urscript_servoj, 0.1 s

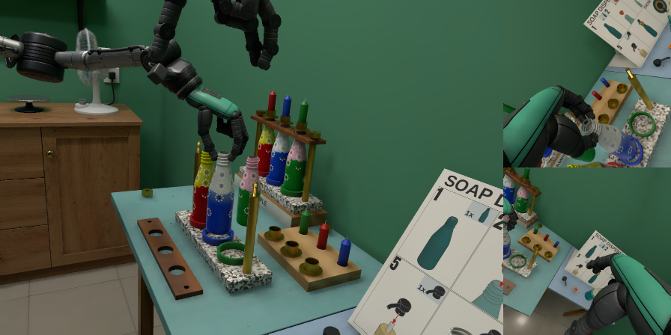R joints -3 120 24 113 102 -60 37, 473 -302 419, 0 1 -100, 100 0 0, 96, tips 15 -12 123, 24 105 124, 6 106 125, -10 40 66, -21 39 59. L joints 75 22 -72 83 48 -58 32, 613 -30 216, 14 -7 -99, -86 49 -16, 20, tips 14 -29 124, 23 -63 125, 6 -64 126, -10 -43 56, -22 -42 51. Torso joints 297. Base. Camera 315 -714 435, 45 84 -31, 89 -44 9
servoj([-0.0457, 2.0909, 0.4157, 1.9734, 1.7850, -1.0559, 0.6474]) # right
rq_move(0) # right
set_thumb([0.015, -0.012, 0.123]) # right
set_index([0.024, 0.105, 0.124]) # right
set_middle([0.006, 0.106, 0.125]) # right
set_ring([-0.010, 0.040, 0.066]) # right
set_little([-0.021, 0.039, 0.059]) # right
servoj([1.3129, 0.3840, -1.2501, 1.4461, 0.8332, -1.0123, 0.5586]) # left
rq_move(202) # left
set_thumb([0.014, -0.029, 0.124]) # left
set_index([0.023, -0.063, 0.125]) # left
set_middle([0.006, -0.064, 0.126]) # left
set_ring([-0.010, -0.043, 0.056]) # left
set_little([-0.022, -0.042, 0.051]) # left
set_torso([0.297])
set_base([0.000, 0.000, 0.0000])

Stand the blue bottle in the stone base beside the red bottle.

servoj([-0.0447, 2.0906, 0.4155, 1.9742, 1.7849, -1.0563, 0.6479]) # right
set_index([0.023, 0.106, 0.124]) # right
set_little([-0.022, 0.038, 0.060]) # right
servoj([1.3111, 0.3774, -1.2543, 1.4351, 0.8312, -1.0118, 0.5536]) # left
rq_move(242) # left
set_thumb([0.014, -0.044, 0.120]) # left
set_index([0.023, -0.056, 0.123]) # left
set_middle([0.006, -0.056, 0.123]) # left
set_ring([-0.011, -0.043, 0.055]) # left
set_little([-0.021, -0.041, 0.052]) # left
